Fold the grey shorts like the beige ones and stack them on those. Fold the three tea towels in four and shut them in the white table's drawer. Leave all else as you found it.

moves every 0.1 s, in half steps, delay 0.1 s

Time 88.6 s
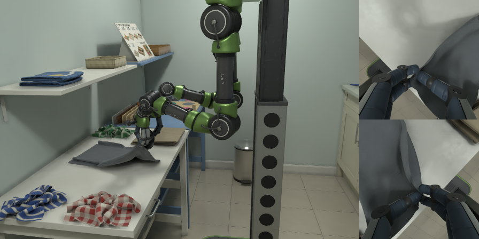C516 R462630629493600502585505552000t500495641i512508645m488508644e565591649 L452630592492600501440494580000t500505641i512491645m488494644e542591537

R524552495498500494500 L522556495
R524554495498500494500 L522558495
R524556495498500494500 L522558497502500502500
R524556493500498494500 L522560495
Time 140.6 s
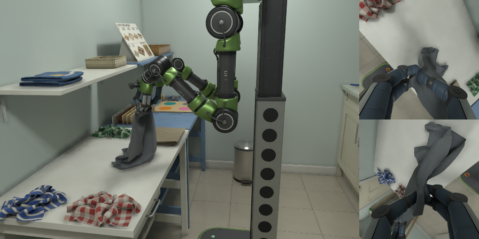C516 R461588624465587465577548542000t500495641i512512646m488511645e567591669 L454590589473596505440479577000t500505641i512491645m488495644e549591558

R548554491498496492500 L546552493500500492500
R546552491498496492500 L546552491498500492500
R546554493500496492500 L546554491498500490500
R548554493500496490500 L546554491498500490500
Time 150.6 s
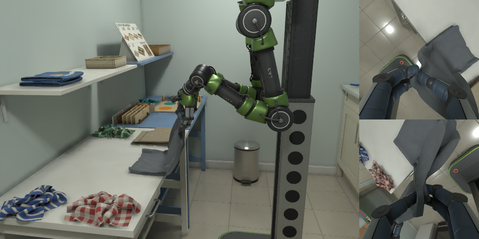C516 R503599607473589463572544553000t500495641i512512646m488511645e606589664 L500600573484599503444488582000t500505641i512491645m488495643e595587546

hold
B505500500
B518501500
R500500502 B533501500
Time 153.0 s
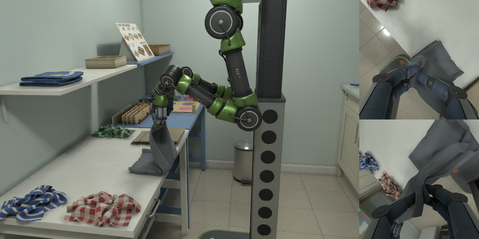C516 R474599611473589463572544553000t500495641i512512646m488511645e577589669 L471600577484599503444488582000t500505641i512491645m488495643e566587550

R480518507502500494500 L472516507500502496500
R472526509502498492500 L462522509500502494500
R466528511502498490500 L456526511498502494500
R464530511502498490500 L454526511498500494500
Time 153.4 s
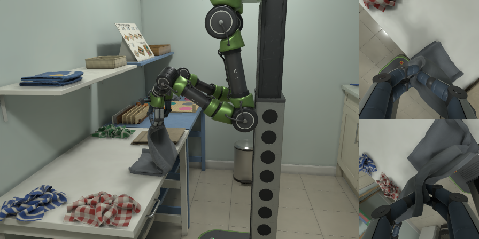C516 R471602612477590464574541554000t500495641i512512646m488511645e573590666 L467603578486599503444490582000t500505641i512491645m488495643e559589551

R464530511504498490500 L452526511498500494500
R464530511504498490500 L454526511500502492500
R464530511504498488500 L456528511500502492500
R464532511502498488500 L456530509498502490500
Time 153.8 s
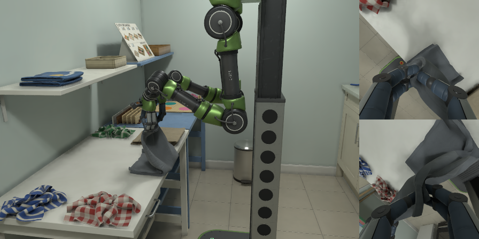C516 R464608614483592465576535555000t500495641i512512646m488511645e565591664 L458608580491600502444493583000t500505641i512491645m488495643e549591553

R462534509502498486500 L458532509498500488500
R460534509502498486500 L458534509498500486500
R460532507502498484500 L458534509498500486500
R460534507502498484500 L458534509498500484500
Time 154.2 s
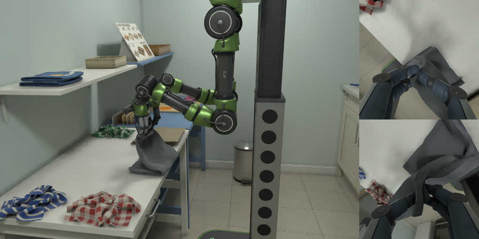C516 R458614616491593466578528557000t500495641i512512646m488511645e556591662 L451614582498600501444498583000t500505641i512491645m488495643e539591554

R460534509502496484500 L458534509496500484500
R460534509502496484500 L460534507496500484500
R460534509504496484500 L460534507496500486500
R460534509504498484500 L460536507498500486500
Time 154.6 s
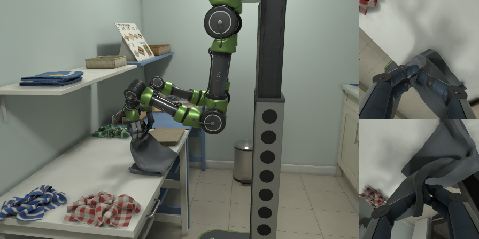C516 R451620617501594466579520558000t500495641i512512646m488511645e546590660 L444620583508600498445506583000t500505641i512491645m488495643e529591556

R464536507502498484500 L462538509498500486500
R468540507502498486500 L466540507498500486500
R470542505502498486500 L468542507498500488500
R472544507504498486500 L470544507498500488500
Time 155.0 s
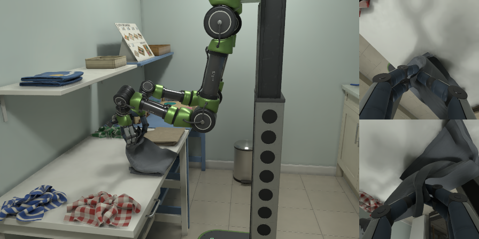C516 R445627618511594467579512560000t500495641i512512646m488511645e536588659 L437627585517599497445512583000t500505641i512491645m488495643e520589558

R472544507504500486500 L472546507498500488500
R474546507502500486500 L472546507498500488500
R472546505502500488500 L470546507498500488500
R474544505502498488500 L472544507498500488500
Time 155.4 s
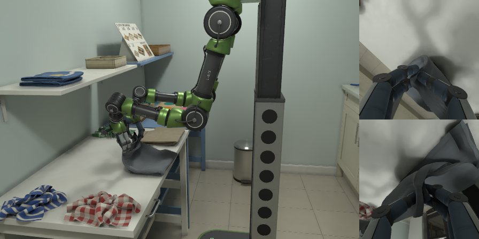C516 R440635619519593469580504560000t500495641i512512646m488511645e528585658 L432635586524597495446517583000t500505641i512491645m488495643e512587559

R478536505502498490500 L476536505498500490500
R484528504502500492500 L482528503498500492500
R492516502 L490516502
R498506502502500498500
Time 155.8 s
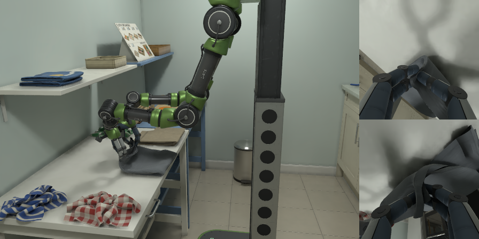C516 R436641620525592470579498561000t500495641i512512646m488512645e522583658 L428641586530595494448522582000t500505641i512491645m488495643e506585560

hold
hold
hold
hold
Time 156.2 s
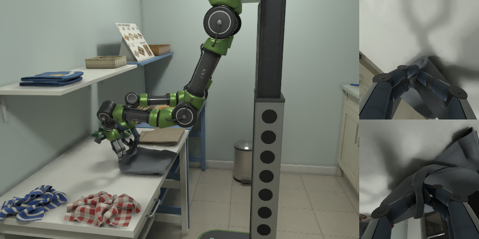C516 R436642620526592470579498561000t500495641i512512646m488512646e521582658 L428642587531595494448522582000t500505641i512491645m488495643e505585560

R508492500500500502500 L510490498500500502500
R518484497498500504500 L518482497502500504500
R530472495498502508500 L532470495502500508500
R540462493498502510500 L542462493502500510500
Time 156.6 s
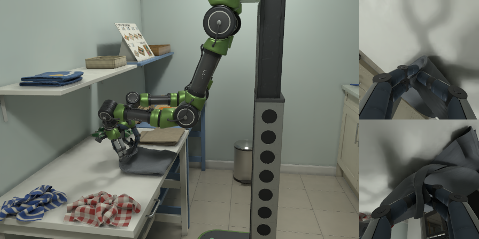C516 R437640620524592470579500561000t500495641i512512646m488512645e524584658 L430640586529596495447520583000t500505641i512491645m488495643e509586560

R546456493498502512500 L546456491502500512500
R548454493498500512500 L548454491502500512500
R546454493498500512500 L548454491502500512500
R544454493498500512500 L546454491502500510500
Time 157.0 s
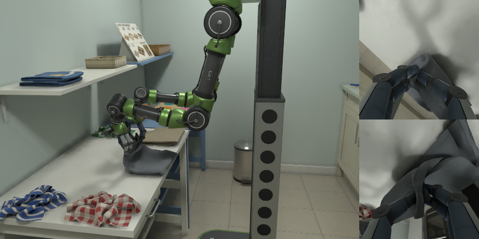C516 R445632618517594469580506560000t500495641i512512646m488511645e535588659 L437632585521598496446515583000t500505641i512491645m488495643e519589558

R544454493498502512500 L546454491502500510500
R546456491496502512500 L548454491502500510500
R550460491496502512500 L552458490502500512500
R554464490496500512500 L554464490502500512500
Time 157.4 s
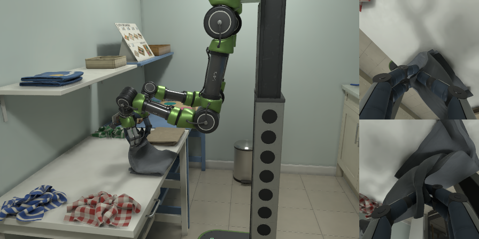C516 R452625617509594467580513559000t500495641i512512646m488511645e545590660 L445625583515599498445510583000t500505641i512491645m488495643e529591556

R556472490496500512500 L558472490502500512500
R560478490496500512500 L560480490500500510500
R562484490496502512500 L562484488500500510500
R562484490496502512500 L564484488502500510500
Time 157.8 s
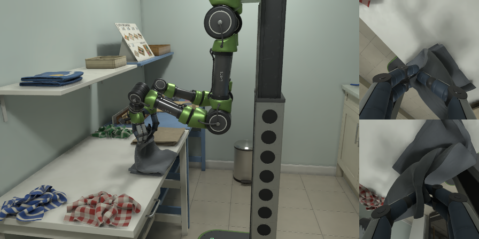C516 R461621615502594465579520558000t500495641i512512646m488511645e557591662 L454621581508600498444506583000t500505641i512491645m488495643e541591554

R562484488496502512500 L564484488502500512500
R562486488496500512500 L564486488502500510500
R556498490 L556496488
R548512491496498504500 L548510491
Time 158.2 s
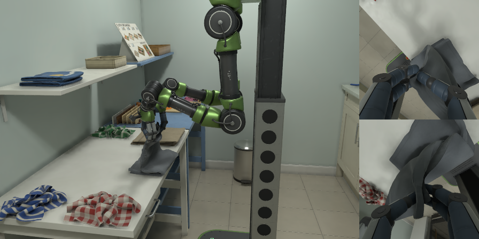C516 R471619613496593464577526558000t500495641i512512645m488511645e569591665 L464619579502600500444501583000t500505641i512491645m488495643e554590552

R538530493496498498500 L536530493500500496500
R528544495496496494500 L526546495498500492500
R518552497498496490500 L516552498498500488500
R508550498500496488500 L506550500498500488500
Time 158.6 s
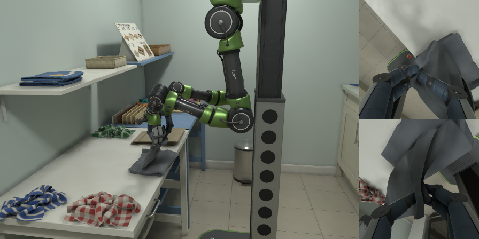C516 R477625612498592462577526559000t500495641i512512645m488511645e574590666 L469625578506600499444504583000t500505641i512491645m488495643e559589551

R502534500 L502534500
hold
hold
hold
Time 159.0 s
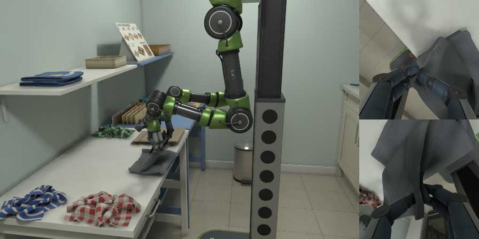C516 R477630612502592462577522559000t500495641i512512645m488511645e572590666 L469630578509600499444506583000t500505641i512491645m488495643e558589551

hold
hold
R484506502500498496500 L482508505498500496500
R466514507502498490500 L462516507498500492500
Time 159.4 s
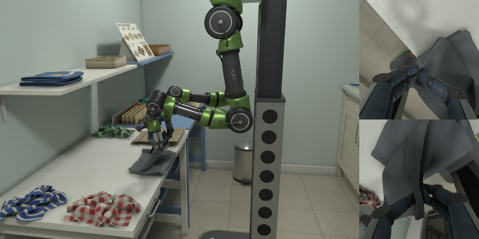C516 R476630612503592462577522559000t500495641i512512645m488511645e571590665 L469630578510600498444507583000t500505641i512491645m488495643e557589551

R450522509502498488500 L446522512498500488500
R444524512504498486500 L442524512498500486500
R442524512504498486500 L442524512498500486500
R444522512504498486500 L444524512498500488500
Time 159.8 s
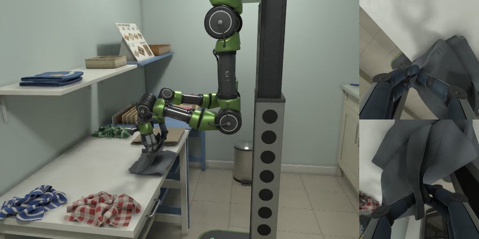C516 R467634614511592463578515561000t500495641i512512645m488511645e560591662 L460634580518598497445513583000t500505641i512491645m488495643e544591553

R446522512504498488500 L444524512498500488500
R446524512504498488500 L446524512498500488500
R446526510504498486500 L444526512498500488500
R446528510504498486500 L444528510498500488500
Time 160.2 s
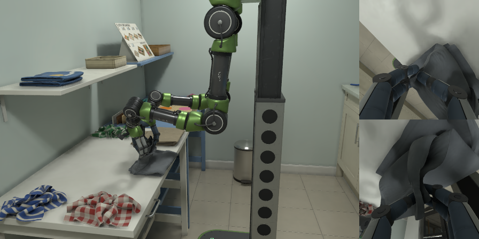C516 R458639616519592465578508562000t500495641i512512646m488511645e547590660 L450639582525597495446518583000t500505641i512491645m488495643e531591556

R446528512504500486500 L444528510498500488500
R448530512504500488500 L446528510498500488500
R448530512504500488500 L448530512498500490500
R450530509506500488500 L450530511498500490500
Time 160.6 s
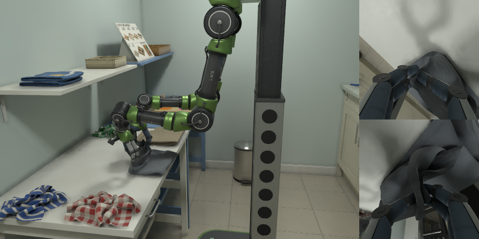C516 R449644618527590467578500562000t500495641i512512646m488512645e533587659 L441644584532594494448523582000t500505641i512491645m488495643e517589558

R458524509504500488500 L456524509498500492500
R468518507504500490500 L466518507498500494500
R482510505 L480510505
L494504502500500498500
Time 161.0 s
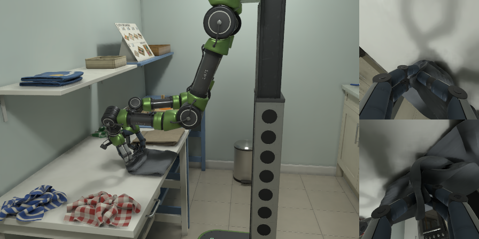C516 R442648619533589469578494563000t500495641i512512646m488512646e523583658 L434648585537593493449526582000t500505641i512491645m488495643e508586560

hold
hold
L502498500
hold
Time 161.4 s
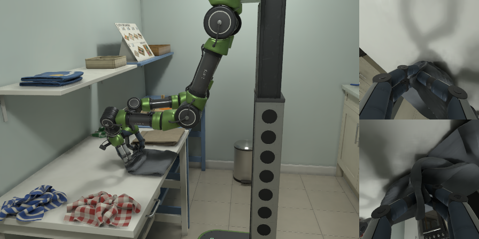C516 R442648619532589469578494562000t500495641i512512646m488512646e523583658 L434648585537593493449526582000t500505641i512491645m488495643e508586560

hold
R506490500500500502500 L506488500500500502500
R512478498500500506500 L514476498500500506500
R522460497500502510500 L524460495500500508500
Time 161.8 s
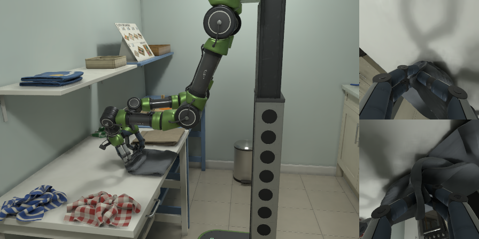C516 R443647619531590469578494562000t500495641i512512646m488512646e524584658 L434646585536593493449526582000t500505641i512491645m488495643e509586559

R528446495498502512500 L530448495502500510500
R534440495498502512500 L534440495502500512500
R534438495498502512500 L534438495502500512500
R532438495500502512500 L534438493502500512500
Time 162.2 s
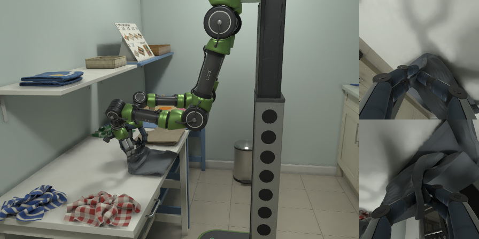C516 R447637618524592468579501561000t500495641i512512646m488512645e533587659 L439637584529595494447521582000t500505641i512491645m488495643e517588558

R530438495500502514500 L534438493502500512500
R532438495498500514500 L534438493502500512500
R532438495498500514500 L534438495502500512500
R534436495498502512500 L534438495502500512500
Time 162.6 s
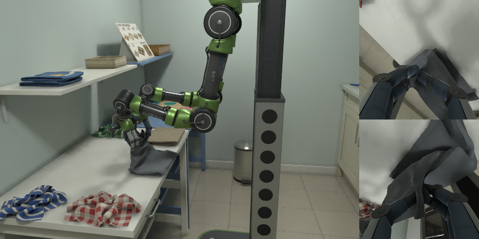C516 R452627617516593468579507561000t500495641i512512645m488511645e542589660 L444627583522597496446516583000t500505641i512491645m488495643e525590557

R534438495498502512500 L536438495502500512500
R540442493496502514500 L540442493502500512500
R544446493496500514500 L546446491502500512500
R548450491494500514500 L552450490502500512500
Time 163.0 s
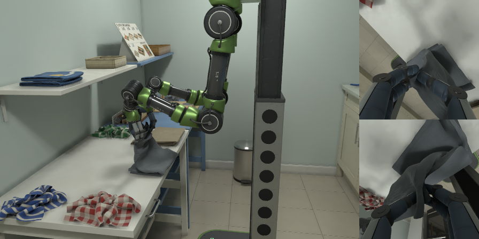C516 R458617616508594466579515560000t500495641i512512645m488511645e549590660 L451617582515599497445511583000t500505641i512491645m488495643e532591555

R552450490494498516500 L552452490502500514500
R552450490494500516500 L552452490502500514500
R552450492494500516500 L552452490502500512500
R550450493494500514500 L554452490502500512500
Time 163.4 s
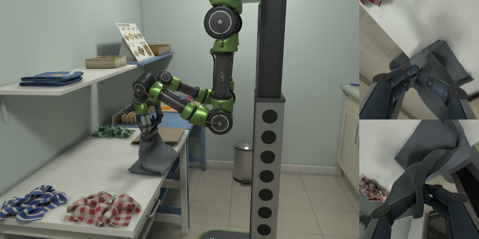C516 R466609614500593463577524559000t500495641i512512645m488511645e559591662 L459609580507600499444505583000t500505641i512491645m488495643e541591554

R552454490494498514500 L554456488500500510500
R554466490494496508500 L554466488
R558480490492494500500 L556480488498500498500
R558496490492490492500 L560498490498500488500
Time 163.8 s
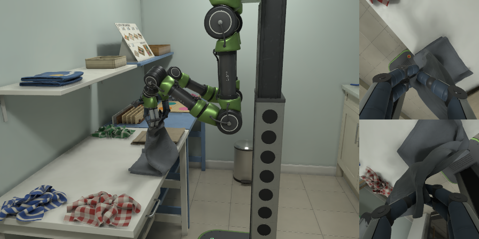C516 R475603613495591460574530560000t500495641i512512645m488511645e568591664 L468603579503600499444502583000t500505641i512491645m488495643e550590552

R560510488492488486500 L562510488497500480500
R562518488491486480500 L562518488495500474500
R560524488491486480500 L560522488495500474500
R550534491491488482500 L548536491495500478500
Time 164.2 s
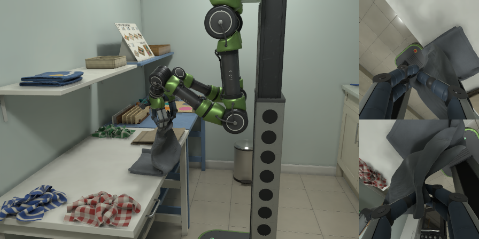C516 R485605611507589455573526564000t500495641i512512645m488511645e573590665 L478605577515599497445511583000t500505641i512491645m488495643e554590552

R536548493496490488500 L536548493498500484500
R522558495498494490500 L524560495498500488500
R516562498498496492500 L516562498498500492500
R512554500498498494500 L512554498498500494500
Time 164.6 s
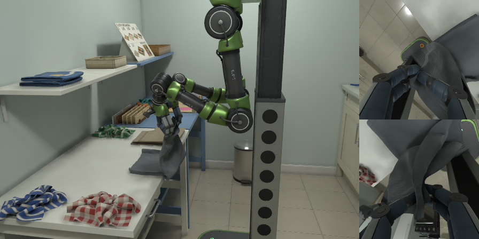C516 R490614610515587454571523566000t500495641i512512645m488511645e576590666 L483615576523597495446517582000t500505641i512491645m488495643e559589551

R508542500498498496500 L508542500
R506526500 L506526500500500498500
hold
hold
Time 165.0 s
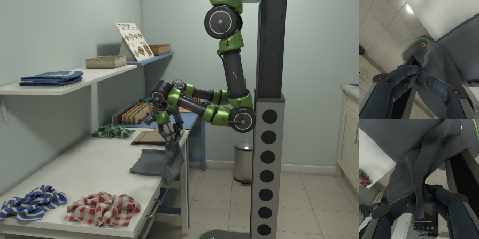C516 R491620609517587453571522567000t500495641i512512645m488511645e577590666 L484620576525597495446519582000t500505641i512491645m488495643e561588551

hold
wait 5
R492502502502500500500 L492502502
R480506505502500498500 L480504505
R464510507504502496500 L462510507500500498500
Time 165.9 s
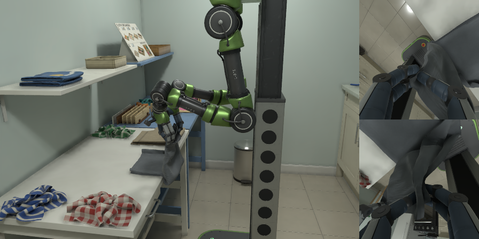C516 R490620610517587454571521567000t500495641i512512645m488511645e576590666 L483621576525597495446519582000t500505641i512491645m488495643e560589551

R450514509506502494500 L450514509500500496500
R444516512506502492500 L444516510
R442518512506504492500 L442516512500502496500
R442518512506504492500 L442516512500502496500
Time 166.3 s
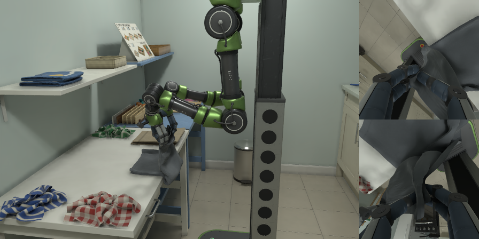C516 R481623612521587456573516566000t500495641i512512646m488511645e566591664 L474623577528596495447520582000t500505641i512491645m488495643e550590552

R444518512508504494500 L442516512500500496500
R444518512508502494500 L442518512500500496500
R446522510508502494500 L444522512500500496500
R446526510506502494500 L446528510498500496500
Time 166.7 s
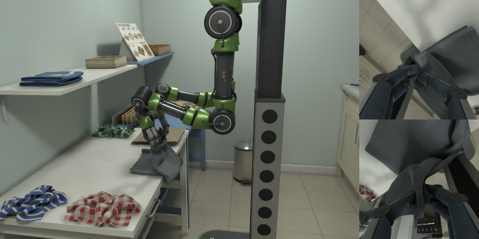C516 R471627613524588459575510566000t500495641i512512646m488511645e556591662 L464627579531595494448522583000t500505641i512491645m488495643e539591554

R448530510506502494500 L448532510498500496500
R450532511506502494500 L450534509498500496500
R452534511506502494500 L450534511500500496500
R452534509506502494500 L452534511500500496500
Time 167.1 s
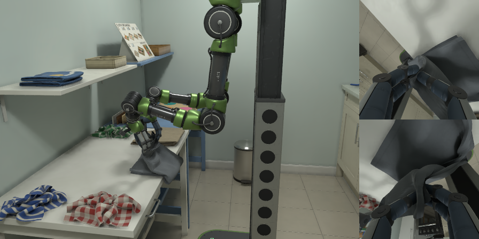C516 R462633615527588462576505565000t500495641i512512646m488511645e546590660 L455633581534594493449524582000t500505641i512491645m488495643e529591556

R452534509506502494500 L450534511500500496500
R452534509506502494500 L450534509
R452534509506502494500 L450534509500500496500
R452534511506502494500 L450534509500500496500
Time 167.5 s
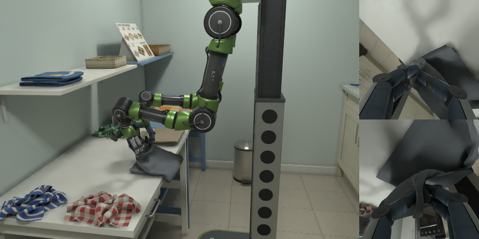C516 R454639617531588464577500564000t500495641i512512646m488511645e536588659 L446639583536593493450526582000t500505641i512491645m488495643e520589557

R452534511506502494500 L450534509498500496500
R452534511506502494500 L450534509498500496500
R452534509506502494500 L452534511
R452534509506502494500 L452534511500500496500
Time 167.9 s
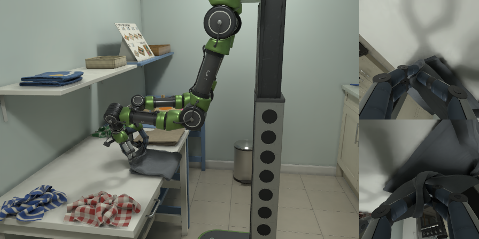C516 R446645618534588467577494563000t500495641i512512646m488511645e526584658 L438645584539592492450528582000t500505641i512491645m488495643e510586559

R454534509506502494500 L452534511
R460528509 L458528509500500496500
R468522507504500498500 L468522507
hold
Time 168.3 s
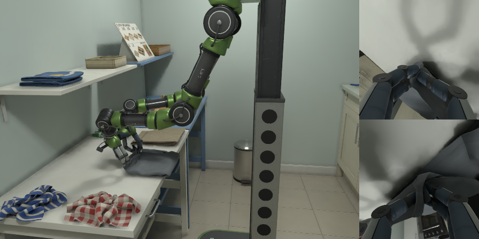C516 R438651620537587468577490563000t500495641i512512646m488511645e515579658 L430650586542591492451530582000t500505641i512491645m488495643e500582561

R494504502502500500500 L494504502
hold
hold
hold
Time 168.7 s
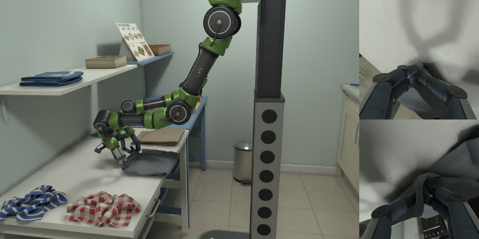C516 R437651620537588469577489563000t500495641i512512646m488511645e514579657 L429651586541591492451529582000t500505641i512491645m488495643e499582561

R500498500
L500500500
R498500502 L498504500
R496504502 L496506500
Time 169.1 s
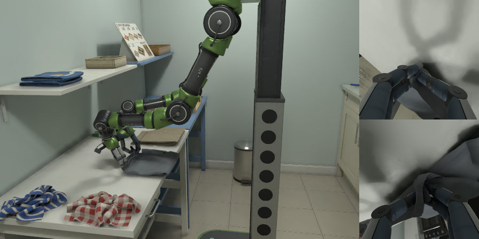C516 R437651620537588469577489563000t500495641i512512646m488511645e514578657 L429651586541591492451529582000t500505641i512491645m488495643e499582561

R492508504 L492510500
R490510504500502500500 L490512500498498500500
R490512504 L488514502
R490510504 L490512502
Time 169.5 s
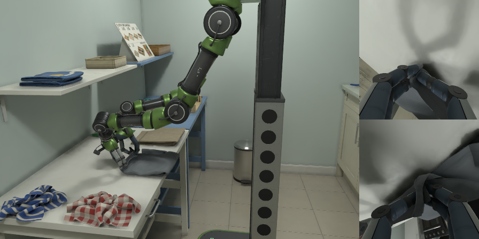C516 R435653620537588469578489562000t500495641i512512646m488511645e511577657 L427654586542591492451530582000t500505641i512491645m488495643e496581562

R492508504 L492510502
R494504504 L496508500
hold
L500500500
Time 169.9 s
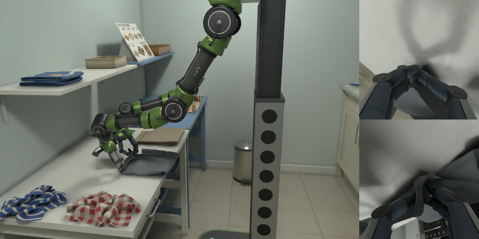C516 R434655621537588469578489562000t500495641i512512646m488511645e509576657 L426655587542591492451530581000t500505641i512492645m488495643e494580562

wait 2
Rt500514493i500484493m500485493 Lt500486492i500515493m500510495
Rt500501499i500495497m500496497 Lt500498499i500503498m500499500
Rt500482503i500511500m500512500 Lt500516504i500488501m500484503
Rt500473504i500519501m500519501 Lt500523504i500480501m500481503
Rt500473503i500520501m500520502 Lt500525504i500479502m500477503
